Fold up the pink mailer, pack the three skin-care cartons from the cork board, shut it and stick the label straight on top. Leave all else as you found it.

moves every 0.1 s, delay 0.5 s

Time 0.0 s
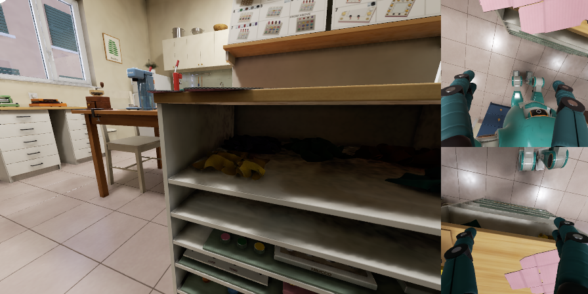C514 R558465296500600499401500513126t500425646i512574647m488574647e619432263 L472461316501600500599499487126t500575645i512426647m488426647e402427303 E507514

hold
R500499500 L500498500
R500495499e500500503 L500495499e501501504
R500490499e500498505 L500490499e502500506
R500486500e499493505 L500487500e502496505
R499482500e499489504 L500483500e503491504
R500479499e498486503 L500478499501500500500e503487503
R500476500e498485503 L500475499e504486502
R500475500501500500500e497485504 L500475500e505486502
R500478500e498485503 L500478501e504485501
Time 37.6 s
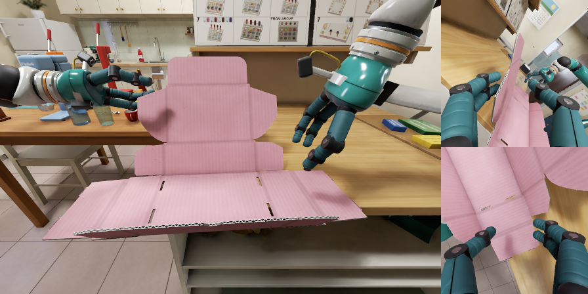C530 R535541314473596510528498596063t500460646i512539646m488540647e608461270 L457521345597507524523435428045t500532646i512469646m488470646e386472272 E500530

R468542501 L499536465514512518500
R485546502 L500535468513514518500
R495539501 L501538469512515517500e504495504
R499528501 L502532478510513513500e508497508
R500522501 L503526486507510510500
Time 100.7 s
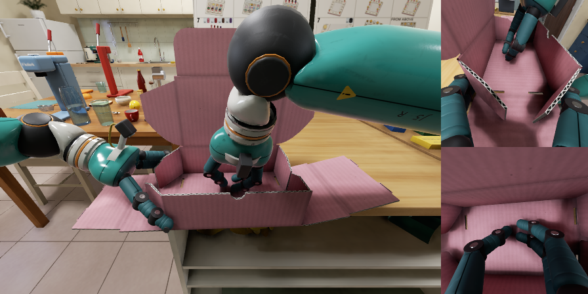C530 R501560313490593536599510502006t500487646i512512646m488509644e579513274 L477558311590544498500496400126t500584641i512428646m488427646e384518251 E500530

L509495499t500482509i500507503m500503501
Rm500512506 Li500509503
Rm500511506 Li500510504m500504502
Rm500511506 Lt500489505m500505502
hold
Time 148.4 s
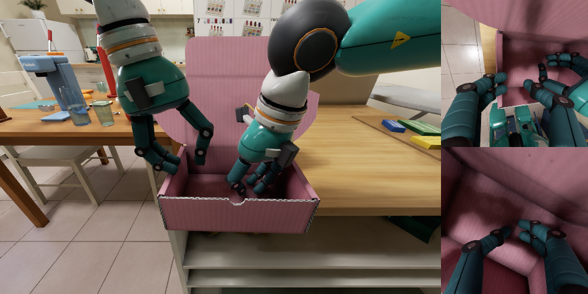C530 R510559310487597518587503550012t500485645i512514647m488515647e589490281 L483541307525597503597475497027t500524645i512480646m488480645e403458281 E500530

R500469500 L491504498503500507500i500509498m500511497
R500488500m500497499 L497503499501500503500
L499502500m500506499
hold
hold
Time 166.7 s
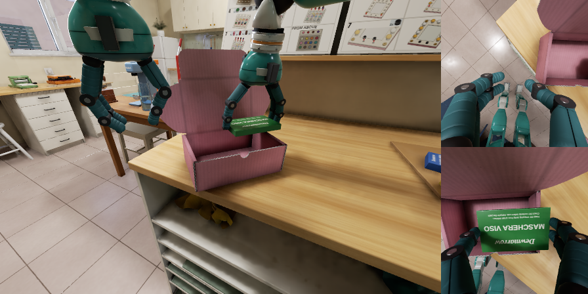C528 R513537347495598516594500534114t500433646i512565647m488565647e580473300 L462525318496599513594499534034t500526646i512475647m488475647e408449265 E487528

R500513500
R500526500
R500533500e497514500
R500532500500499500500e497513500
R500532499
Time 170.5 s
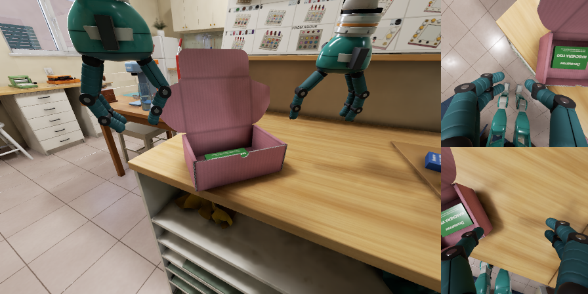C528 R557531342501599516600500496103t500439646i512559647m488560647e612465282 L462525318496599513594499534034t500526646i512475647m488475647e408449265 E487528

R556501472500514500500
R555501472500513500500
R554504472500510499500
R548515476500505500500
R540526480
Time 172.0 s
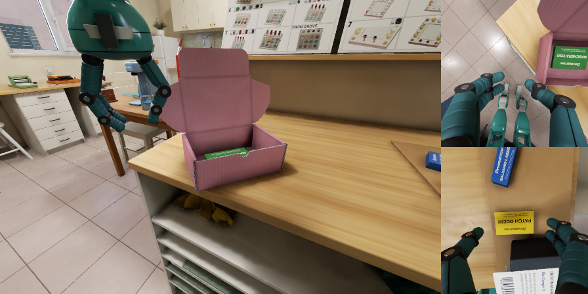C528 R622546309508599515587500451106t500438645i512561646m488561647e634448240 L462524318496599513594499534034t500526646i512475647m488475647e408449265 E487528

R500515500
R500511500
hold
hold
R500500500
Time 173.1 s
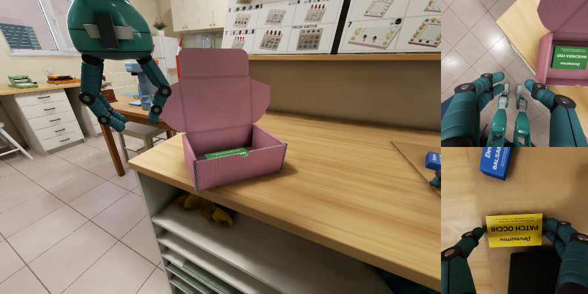C528 R622559310508599515587500451106t500438645i512561646m488561647e634454246 L462524318496599513594499534034t500526646i512475647m488475647e408449265 E487528

R500500500t500508501i500490501m500494501
Rt500512501m500492501
Rt500515500i500488500m500488500
Rm500488499
Ri500487499
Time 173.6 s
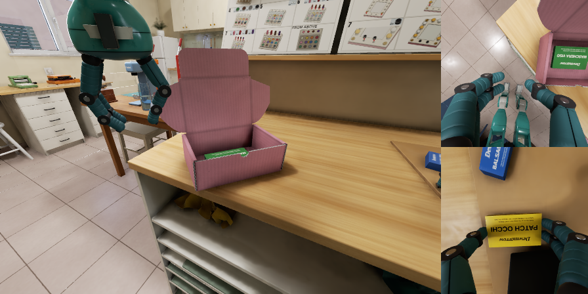C528 R622559310508599515587500451087t500447646i512551646m488551647e634454246 L462524318496599513594499534034t500526646i512475647m488475647e408449265 E487528

hold
Rt500514500
R500497500
R500492500
R500480500
R500467500
R497456501
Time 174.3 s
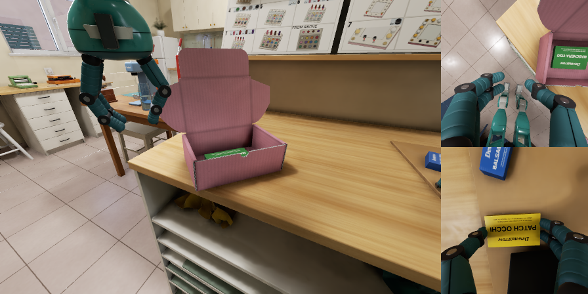C528 R622559310508599515587500451084t500447646i512548646m488548647e634454246 L462524318496599513594499534034t500526646i512475647m488475647e408449265 E487528

R493448504
R480455510499497500500
R461475519499491500500
R448492526499487500500
R445499529499485500500
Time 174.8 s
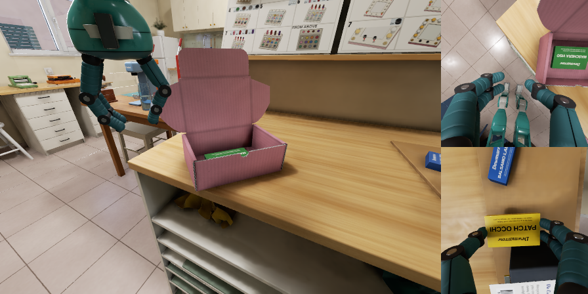C528 R622548310508598515587500451084t500447646i512548646m488548647e634450242 L462524318496599513594499534034t500526646i512475647m488475647e408449265 E487528

R445500529499485500500e489519543
R444500528500485500500
R444499528500485500500
R445501527500486501500
R445501528501486501500
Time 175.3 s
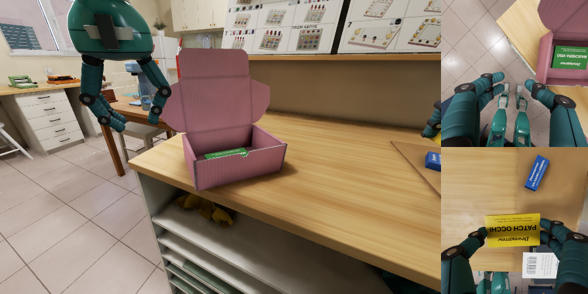C528 R604533318506599515593500464084t500447646i512548646m488548647e633450245 L462524318496599513594499534034t500526646i512475647m488475647e408449265 E487528

R445501527501485500500
R444500527500485500500
R444500527500486500500
R444501525501486500500e458508533
R443502521501485500500
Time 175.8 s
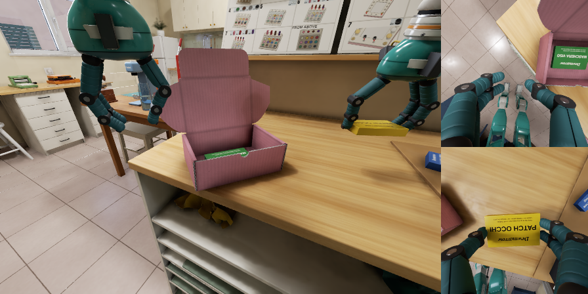C528 R574533334502599516600500491084t500447646i512548646m488548647e624460268 L462524318496599513594499534034t500526646i512475647m488475647e408449265 E487528

R441503512501486501500
R441506501501487501500
R440506493502490500500
R440507488
R447507488
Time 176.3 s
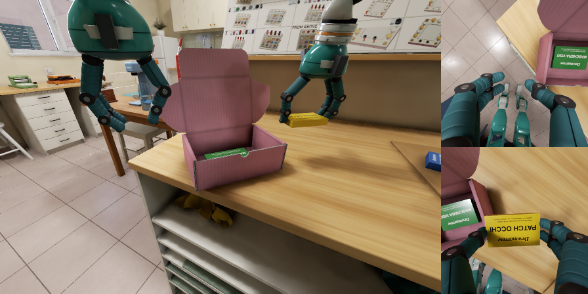C528 R544534348497599516598500518084t500447646i512548646m488548647e604468289 L462524318496599513594500534034t500526646i512475647m488475647e408449265 E487528

R459505491
R475503495
R489501498
hold
R501500500
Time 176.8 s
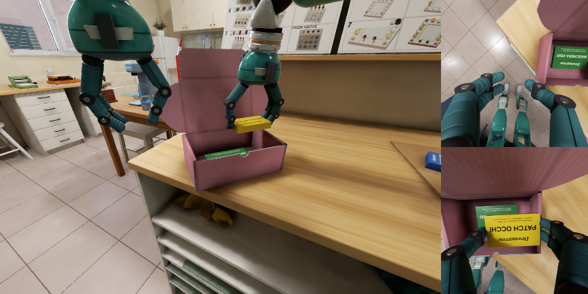C528 R512537346495599516594499535084t500447646i512548646m488548647e582472300 L462524318496599513594499534034t500526646i512475647m488475647e408449265 E487528

hold
hold
R500511500
R500522500
R500528500
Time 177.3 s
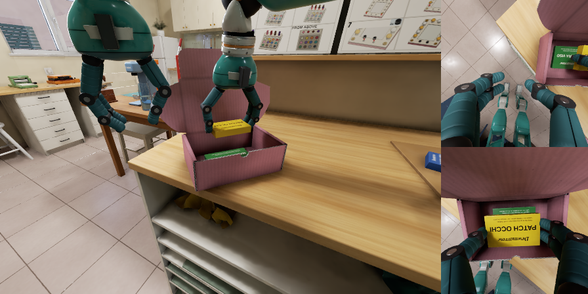C528 R503538344495598517594499534084t500447646i512548646m488548647e572474302 L462524318496599513594499534034t500526646i512475647m488475647e408449265 E487528

R500527500
R499526500
R500525499
R500519500
R500513500t500511500i500491500m500493500
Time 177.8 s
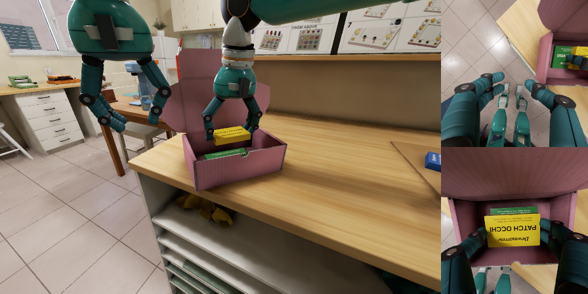C528 R503543344494598516594500534084t500447646i512548646m488548647e572476302 L462525318496599513594499534034t500526646i512475647m488475647e408449265 E487528

R500505500t500504500i500497500m500498500
Rt500499500i500501500m500501500
Rt500498500i500502500m500502500
R500501500t500497500i500503500m500503500
Rt500496500i500504500m500504500
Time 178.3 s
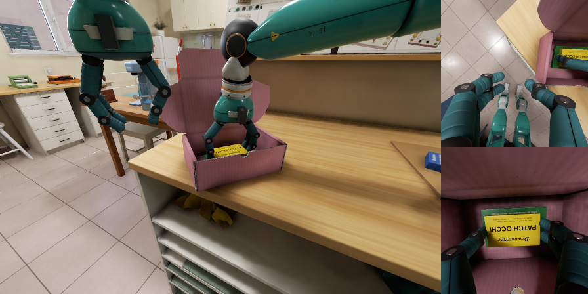C528 R503557344495599516594500534084t500447646i512548646m488548647e571483301 L462524318496599513594499534034t500526646i512475647m488475647e408449265 E487528

Rt500493500i500509500m500510500
Rt500496500i500507500m500511500
Rt500499500m500511500
Rm500507500
Rm500501500
Rm500497500
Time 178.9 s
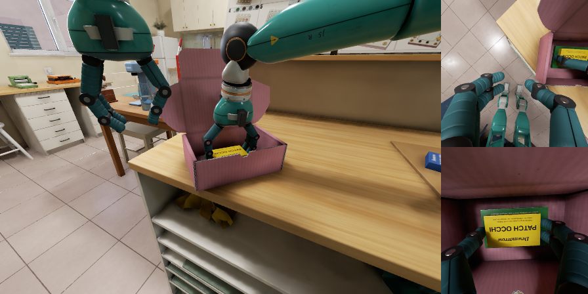C528 R503557344494598517594500534091t500443646i512551646m488550646e571484301 L462525318496599513594499534034t500526646i512475647m488475647e408449265 E487528

Rm500496500
hold
hold
R500482500
R501463500
R505448502
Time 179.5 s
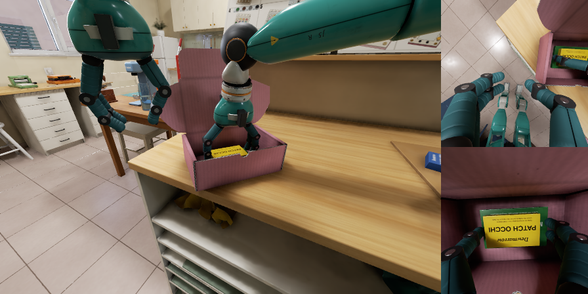C528 R503557344494598517594500534103t500440646i512558646m488562647e571484301 L462524318496599513594499534034t500526646i512475647m488475647e408449265 E487528

R513448502t500503500i500495500m500496500
R531461505499502500500t500511500i500487500m500488500
R549478507499505500500t500511500m500488500
R559490509498511500500t500509500i500487500m500488500
R560494509498517500500t500506500i500488500m500488500e537490485
R560497507498520500500t500504500i500488500m500488500
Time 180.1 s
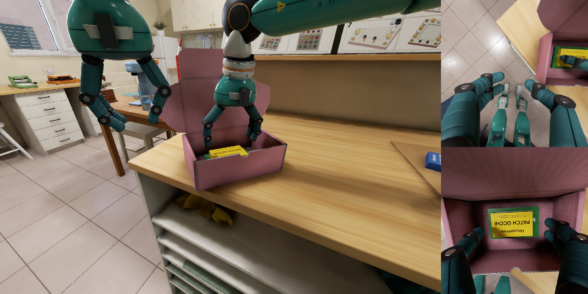C528 R504544345494598517594500534101t500440646i512558646m488559647e573477302 L462524318496599513594499534034t500526646i512475647m488475647e408449265 E487528

R561497504499520500500t500506500i500495500m500490500
R562500499499520500500t500508500i500495500m500495500
R561501495499520500500t500509500m500496500
R561501493499520499500t500500499i500499500m500499500
R561501492500520499500t500503499i500495499m500495499
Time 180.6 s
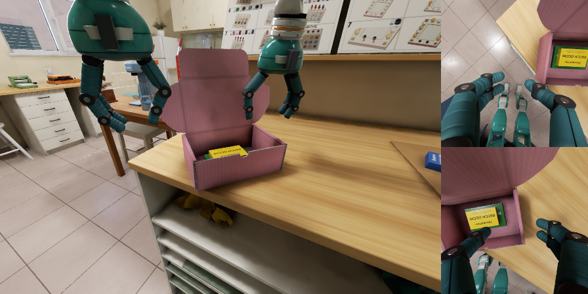C528 R529532348497599516598500519075t500451646i512542646m488544647e591469296 L462525318496599513594499534034t500526646i512475647m488475647e408449265 E487528

R561501492500520499500t500503500i500499500m500499500
R562501492500520499500t500504500i500498500m500498500
R561501493500520499500t500509499i500495499m500495499
R561501493501520499500t500501500i500500501m500499500
R561501492501520499500t500501500i500502500m500502500
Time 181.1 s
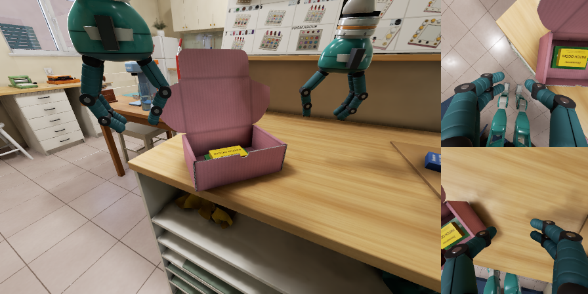C528 R559531348502599514599501485057t500461646i512534646m488535647e610466284 L462525318496599513594499534034t500526646i512475647m488475647e408449265 E487528

R561501492501520499500
R561501492501517499500i500502500e511491480
R560504492501514499500e509492482
R554514493501508500500
R544527494
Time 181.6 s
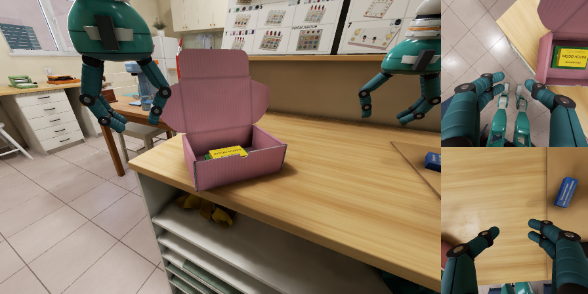C528 R595532343509599513585499447047t500467645i512530646m488530646e623462270 L462525318496599513594499534034t500526646i512475647m488475647e408449265 E487528

R525532497
R508529499
R500518500
hold
hold
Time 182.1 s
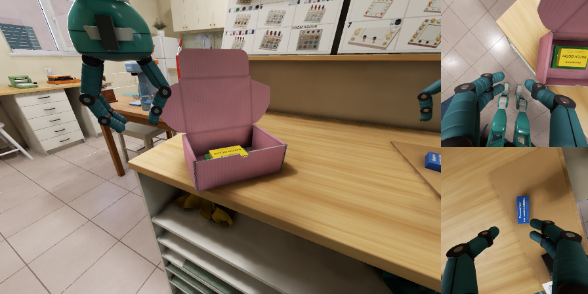C528 R627535339513599511566500425051t500465645i512534646m488534646e629459260 L462525318496599513594499534034t500526646i512475647m488475647e408449265 E487528

hold
R501514501
R501527502
R501528502
R501520501
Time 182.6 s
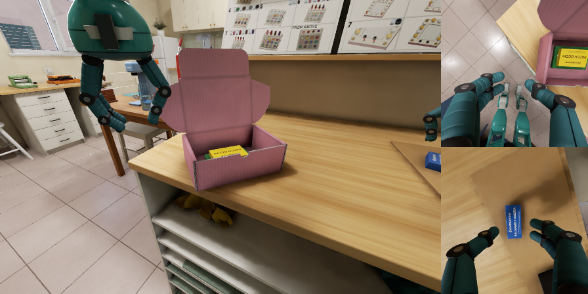C528 R634546338513598512566500425051t500465645i512534646m488534646e629463261 L462524318496599513594499534034t500526646i512475647m488475647e408449265 E487528

R500515500
R500511500
R500505500
hold
hold
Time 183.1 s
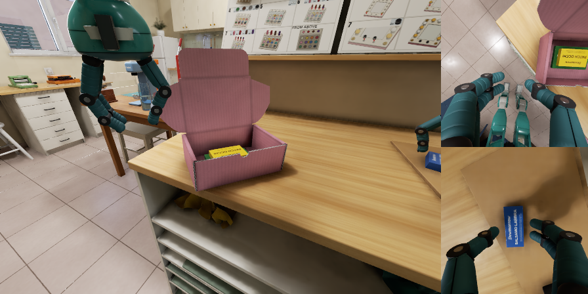C528 R634554339513599511566500425051t500465645i512534646m488534646e628467264 L462525318496599513594499534034t500526646i512475647m488475647e408449265 E487528

Rt500504500i500496500m500496500
Rt500512500i500488500m500488500
hold
Rt500512500i500488500m500489500
Rt500502500i500499500m500500501
Rt500504498i500497499m500498499
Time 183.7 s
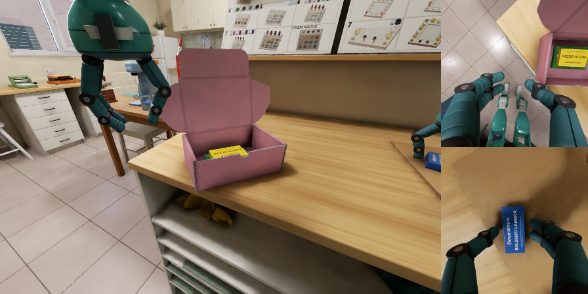C528 R634559339513598512566500425051t500465645i512534646m488534646e628469265 L462524318496599513594499534034t500526646i512475647m488475647e408449265 E487528

R500501500t500509496i500494497m500494497
Rt500512496i500491497m500491497
hold
Rt500512497i500490498m500491498
hold
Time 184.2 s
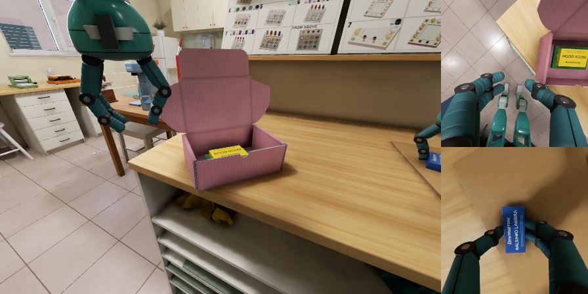C528 R634559339513598512566500425033t500475646i512524647m488524647e628469265 L462524318496599513594499534034t500526646i512475647m488475647e408449265 E487528

hold
R500494500i500490497
R500486500
R500473500
R498461501
R493450502
R485449502499498500500
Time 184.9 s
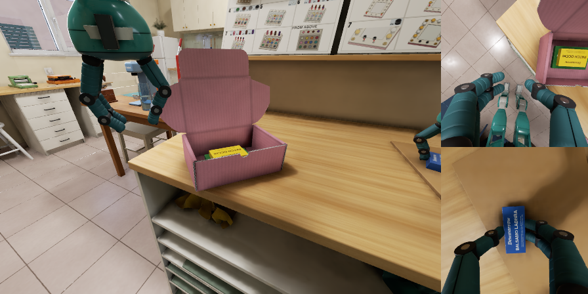C528 R634559339513598512566500425030t500476645i512523647m488524646e628469265 L462524318496599513594499534034t500526646i512475647m488475647e408449265 E487528

R466465504499491500500
R448485507498484501500
R438497509498480501500e490501517
R438499509499480501500
R437500509499480501500
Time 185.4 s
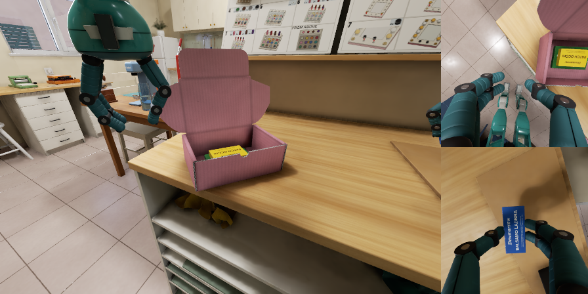C528 R632540339513598512567500426030t500476645i512523646m488523646e629462261 L462524318496599513594499534034t500526646i512475647m488475647e408449265 E487528

R437501508499480501500
R437501509499480501500
R437500509500479501500
R437500508500480500500
R437500508501480500500
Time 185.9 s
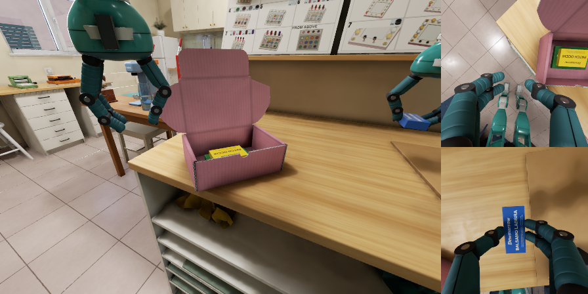C528 R603533343508599513586500450030t500476645i512523646m488523646e626460266 L462525318496599513594499534034t500526646i512475647m488475647e408449265 E487528

R438501508501480501500e470505526
R438501508501480501500
R437501506501480500500
R438503503501480500500
R438504498502481500500
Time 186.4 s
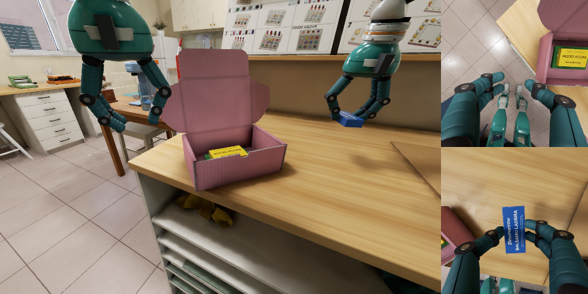C528 R569533348502599514599500486030t500476645i512523646m488523646e615465280 L462525318496599513594499534034t500526646i512475647m488475647e408449265 E487528

R438506492502484500500
R439507489501490501500
R441508488
R451506490
R465504492
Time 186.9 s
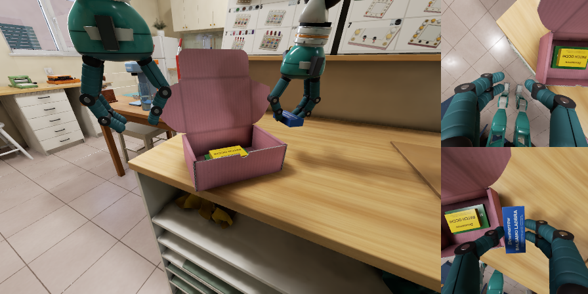C528 R535534350496599516597500523030t500476645i512523646m488523646e597469293 L462525318496599513594499534034t500526646i512475647m488475647e408449265 E487528

R483502496
hold
R500500500
hold
R500502500
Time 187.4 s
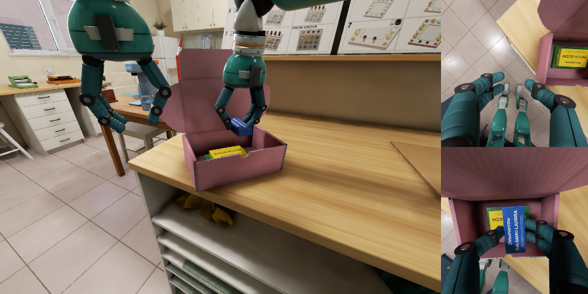C528 R506538345494599516594500535030t500476645i512523646m488523646e576473301 L462525318496599513594499534034t500526646i512475647m488475647e408449265 E487528

R500513500
R500525500
R500530500
R500529500
R500521500
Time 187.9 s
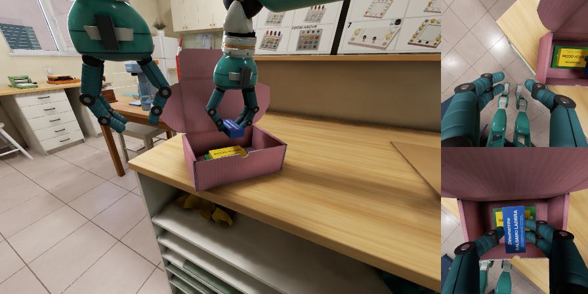C528 R503538344494598516594500534030t500476645i512523646m488523646e573474302 L462525318496599513594499534034t500526646i512475647m488475647e408449265 E487528

R500513500t500509497i500493498m500493498
R500505500t500503499i500498499m500498499
R500502499500500499500t500499500i500501500m500501500
Rt500498500i500502500m500502500
Rt500497500i500503500m500503500
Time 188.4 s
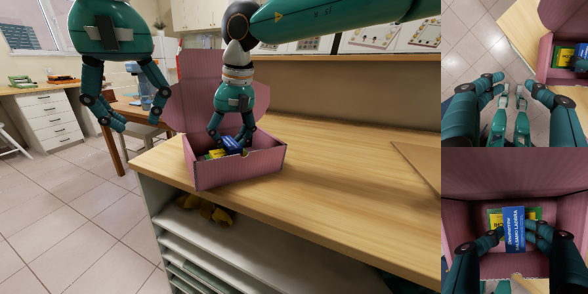C528 R503551344494599516594500534030t500476645i512523646m488523646e572480301 L462525318496599513594499534034t500526646i512475647m488475647e408449265 E487528

R501501500t500496500i500504500m500504500
Rt500493500i500506500m500508500
Rt500495500m500509501
Rm500509501
hold
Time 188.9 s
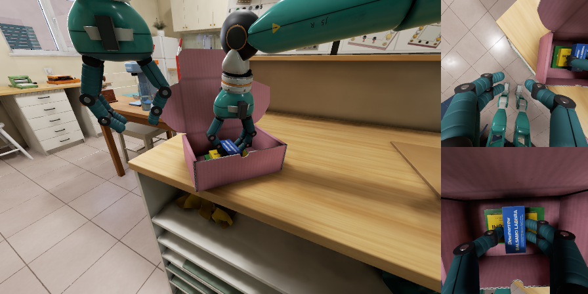C528 R503553344494598516594500534034t500474645i512525646m488525646e571482301 L462525318496599513594499534034t500526646i512475647m488475647e408449265 E487528

Rm500506501
hold
hold
R500476500m500503501 L497493513501516498500t500497499i500502499m500503499
R501453501t500504500i500496500m500498500 L495487525502533496500t500494499i500505499m500505499
R510444504501496501500i500495500m500488500 L493484530504539495500t500498499i500502499m500502499
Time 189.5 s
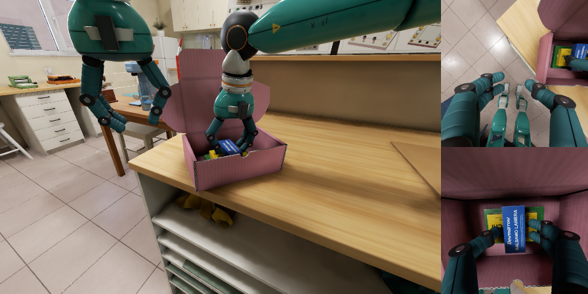C528 R503553344495599516594500534047t500468645i512531646m488533646e571482301 L462525318496599513594499534034t500526646i512475647m488475647e408449265 E487528

R523453505500490501500t500505500 L493486529505539495500t500495499i500504499m500504499
R539466510501479503500t500505500i500495500m500494500 L494485530507540496500t500502501i500499501m500498501
R551479513502469504500t500502500i500499500 L495485530509540497500t500502501m500498501
R557486514504464504500t500504499i500496499m500497499 L495486530511539497500i500498501
R557485515505463504500t500502500i500498500m500497500 L495486530512538497500
R553485516507463504500t500505499i500496499m500495499 L497492527513536498500
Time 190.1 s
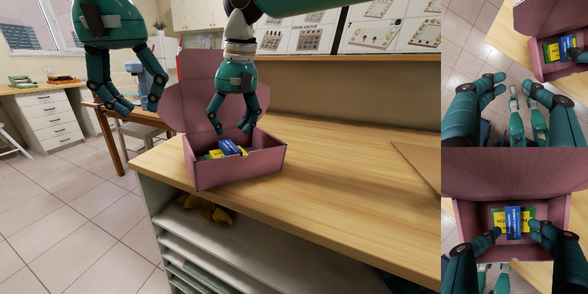C528 R505538345494598517593500536044t500470645i512529646m488533647e575474301 L461520326506599516600494496027t500522645i512478646m488479646e406452264 E487528

R548483521508463504500t500510497i500493498m500492498 L501501524512532499500
R524478531510464505500t500501500i500499500m500498500 L507515518508519499500
R498474541511465505500t500497501i500501501m500502501 L510526512
R480478544511467504500 L509528508501501500500e510511506
R475488539511472503500 L506521506
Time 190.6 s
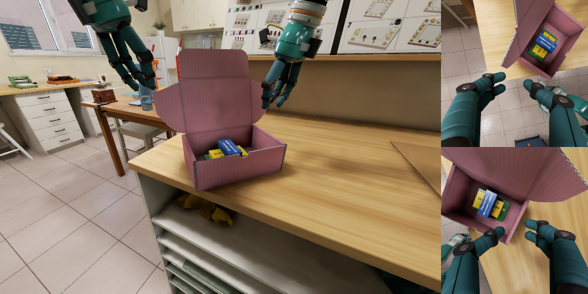C528 R530525351478596515561501579032t500476645i512524646m488524646e598469293 L458512343526594521572496431029t500524645i512477647m488477647e405458266 E487528

R478507524507483502500m500501500 L504510503
R482523511
R487527505
R490522503t500503500i500496500m500495500 Lt500496500i500505500m500505500
R494512502t500504500 Lt500495500i500506500
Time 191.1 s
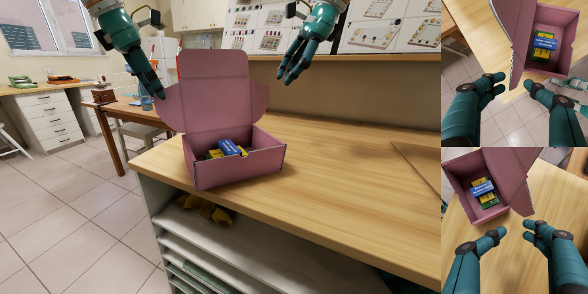C528 R540514367462591513507489599026t500478645i512522646m488521646e593469295 L461519351534591523548504413030t500524645i512477647m488477647e411466270 E487528

Ri500496500m500495500 Lt500495500m500506500
R500500500501500500500t500504500i500496500m500495500 Lt500495500i500506500m500506500
Rt500504500i500496500m500495500 Lt500495500i500506500m500506500
Rt500504500i500496500m500495500 Lt500495500i500506500m500506500
Rt500504500i500496500m500495500 Lt500495500i500506500m500506500
